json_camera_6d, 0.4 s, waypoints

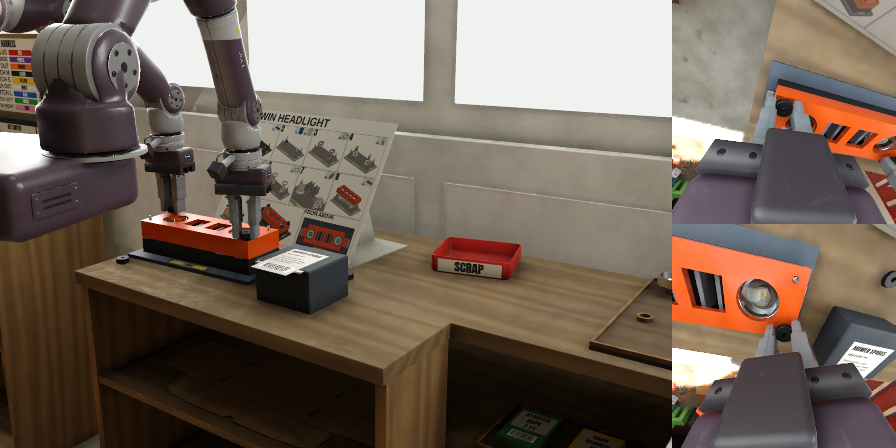R -166 13 1363, 1 96 27, 98 4 -20, 23. L -342 -39 1550, 2 96 27, 88 11 -46, 24. Base. Camera 470, -1 -96 -27
{"right": {"position": [-0.166, 0.013, 1.363], "rotation": [0.205, -0.272, 0.940, 0.979, 0.043, -0.201], "gripper": 0.023}, "left": {"position": [-0.342, -0.039, 1.550], "rotation": [0.470, -0.250, 0.847, 0.883, 0.111, -0.457], "gripper": 0.024}, "base": [0.000, 0.000, 0.000]}

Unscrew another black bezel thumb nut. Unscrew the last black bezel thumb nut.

{"right": {"position": [-0.166, 0.013, 1.364], "rotation": [-0.625, -0.202, 0.754, 0.781, -0.186, 0.597], "gripper": 0.000}, "left": {"position": [-0.342, -0.039, 1.551], "rotation": [-0.379, -0.251, 0.891, 0.925, -0.118, 0.360], "gripper": 0.000}, "base": [0.000, 0.000, 0.000]}
